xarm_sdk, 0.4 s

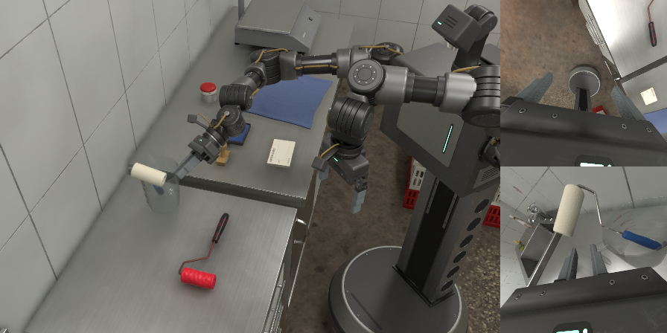R 777 -271 157, 89 16 -43, -6 -89 -45, 24. L 547 135 327, 0 0 -100, 0 -100 0, 110. Camera 1137 767 1176, -36 -64 -68, -87 49 0
right.set_servo_cartesian([777.0, -271.2, 156.8, -133.7, -51.2, -43.2])
right.set_gripper_position(184)
left.set_servo_cartesian([547.2, 134.7, 327.0, -179.9, 0.1, 0.0])
left.set_gripper_position(850)

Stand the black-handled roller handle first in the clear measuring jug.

right.set_servo_cartesian([790.0, -185.4, 116.0, -157.2, -46.0, -27.2])
left.set_servo_cartesian([547.0, 134.9, 326.8, -179.9, 0.1, 0.0])
